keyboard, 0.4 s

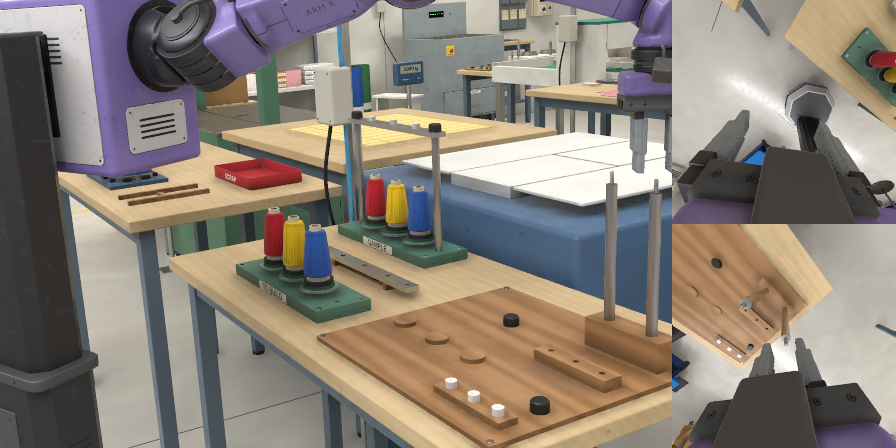R 418 240 1172, -1 100 0, 100 1 -9, 33. L -473 171 1760, 0 100 0, 81 0 -59, 94. Base. Camera 534, -1 25 97, 100 6 0

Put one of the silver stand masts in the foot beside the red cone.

R> d2 f35 q1
